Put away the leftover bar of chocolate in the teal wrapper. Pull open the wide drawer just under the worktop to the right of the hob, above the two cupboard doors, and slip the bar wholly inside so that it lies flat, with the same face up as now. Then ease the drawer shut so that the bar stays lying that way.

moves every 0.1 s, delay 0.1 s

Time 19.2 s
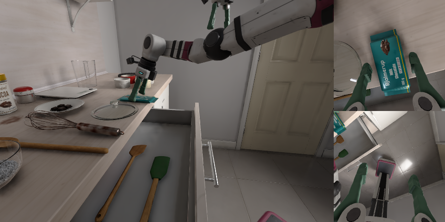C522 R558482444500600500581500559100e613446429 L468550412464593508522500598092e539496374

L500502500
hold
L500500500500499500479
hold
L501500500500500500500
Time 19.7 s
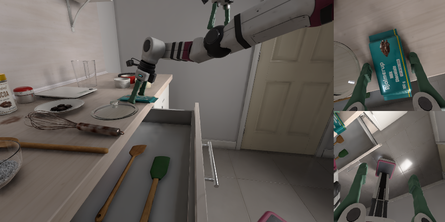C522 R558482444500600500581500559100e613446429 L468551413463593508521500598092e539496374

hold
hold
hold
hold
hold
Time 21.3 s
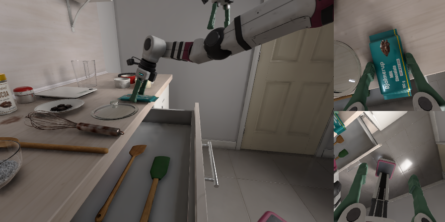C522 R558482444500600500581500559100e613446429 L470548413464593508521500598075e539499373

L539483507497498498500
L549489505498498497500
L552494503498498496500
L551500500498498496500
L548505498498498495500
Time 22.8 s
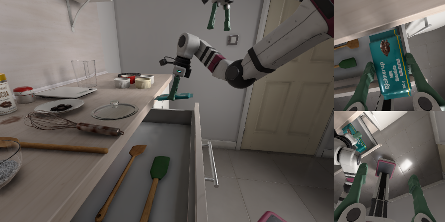C522 R558482444500600500581500559100e613446429 L507552415475597502516502599075e558519370

L495534493
L487536492501499500500
L483534492502499503500
L485535492503500506500
L490536491503501508500
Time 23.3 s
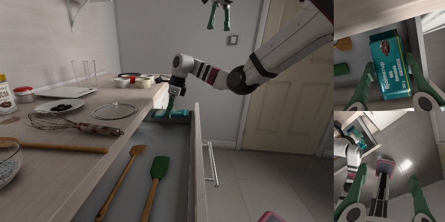C522 R558482444500600500581500559100e613446429 L501571411473596503514501599075e558523365

L496536491502501508500
L499533492502500507500
L501526495502500505500
L501518497501500503513
L500510499
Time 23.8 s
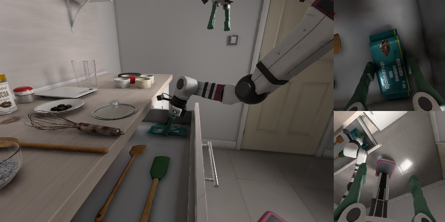C522 R558482444500600500581500559100e613446429 L500588407463593505514500599075e563528361

hold
hold
hold
hold
hold
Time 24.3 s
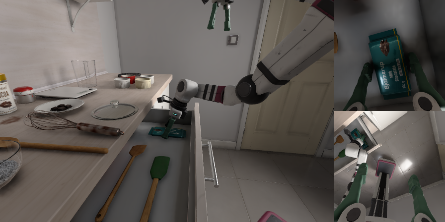C522 R558482444500600500581500559100e613446429 L500588407463593506515500599088e563528361

hold
L501490499
L502479496500501500500
L508472486500502502500
L516469473500502503500
L520468466501501503500
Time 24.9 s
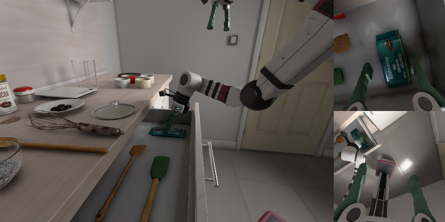C522 R558482444500600500581500559100e613446429 L504577401461592507517500599088e568533354

L521468464501502503500
L522469464501502503500
L523471463500502503500
L525475462500502502500
L527480461501503501500
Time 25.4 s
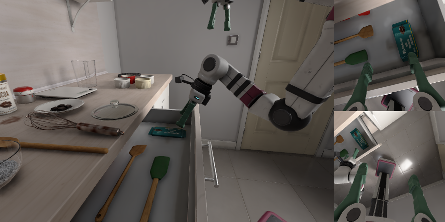C522 R558482444500600500581500559100e613446429 L518561381456589511521498598088e582540340

L530488459500503500500
L531496458500504500500
L530506458500504499500
L527516460499505499500
L518527464499507500500
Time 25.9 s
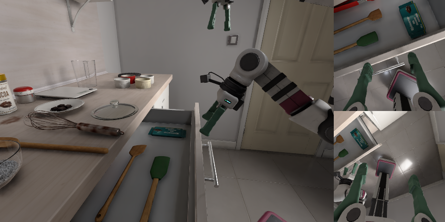C522 R558482444500600500581500559100e613446429 L535561360457589516529497596088e604541325

L509533469499508501500
L501530477498507501500
L496523486499506501500
L497513493500503501500
L499504498
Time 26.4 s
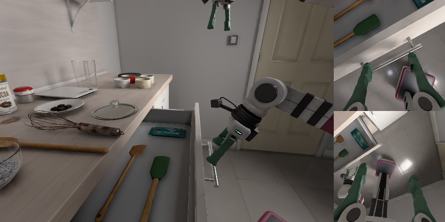C522 R558482444500600500581500559100e613446429 L536574349457588519540500592088e611537307

hold
hold
L493500501500500501500
L485500503501500502500
L481500504501499503500
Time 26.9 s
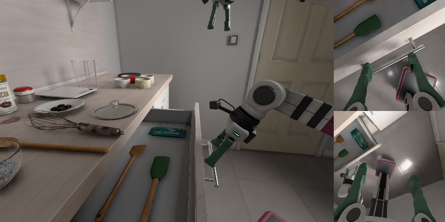C522 R558481444500600500581500559100e613446429 L533574349455587519540500592088e607537305

L478500504501499504500
L471500505502499506500
L465500506504498508500
L459501508504498510500
L455501508504497512500
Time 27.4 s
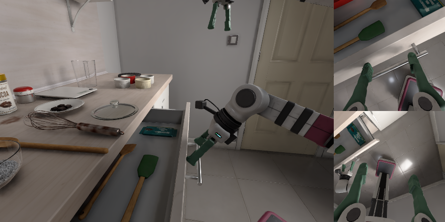C522 R558481444500600500581500559100e613446429 L517575352444580521536500593087e594538302

L455501508505497512500
L456501508505497512500
L456501509504497511500
L456501509503497509500
L456501508503497508500
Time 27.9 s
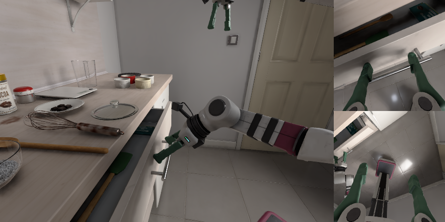C522 R558481444500600500581500559100e613446429 L493575355428565522530501595088e579537304

L457502508503497507500
L462502507503497506500
L467502506502497505500
L475501504501498504500
L481501503
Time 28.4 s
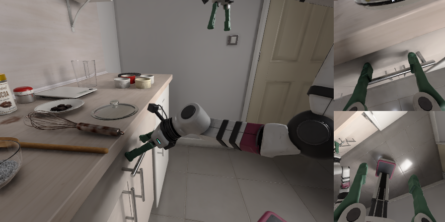C522 R558482444500600500581500559100e613446429 L473576358420556521525500597088e565535312

L485500503500499500500
L489500502
L494500501500499500500
hold
hold
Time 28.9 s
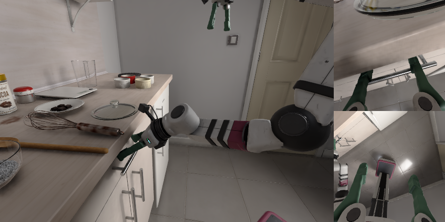C522 R558481444500600500581500559100e613446429 L468576359419556519523500597088e561534315

hold
L506498499
L514495497
L524491495
L531488494
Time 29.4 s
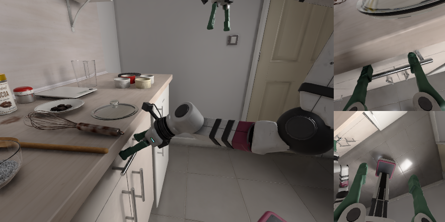C522 R558482444500600500581500559100e613446429 L474574358419556519523500597088e566535311

L534487493
L533487493
L526490495
L518493497
L509496498
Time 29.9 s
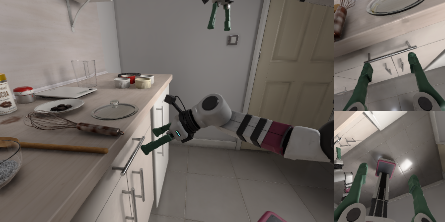C522 R558481444500600500581500559100e613446429 L489567356419556519523500597088e579537305

L503499499
hold
hold
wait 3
L500501500
hold
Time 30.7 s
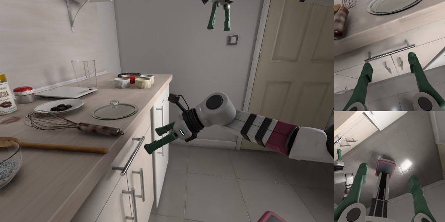C522 R558482444500600500581500559100e613446429 L490567355419556519523500597088e579537305

hold
hold
hold
hold
hold
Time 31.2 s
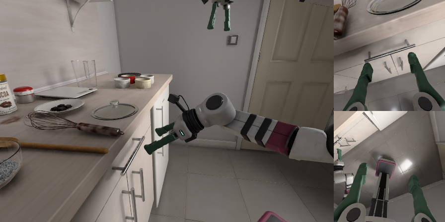C522 R558482444500600500581500559100e613446429 L490567355419556519524500597088e579537305

hold
hold
hold
hold
hold
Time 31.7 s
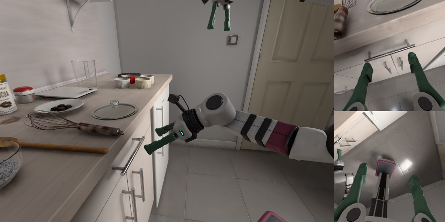C522 R558482444500600500581500559100e613446429 L490567355419556519524500597088e579537305

done
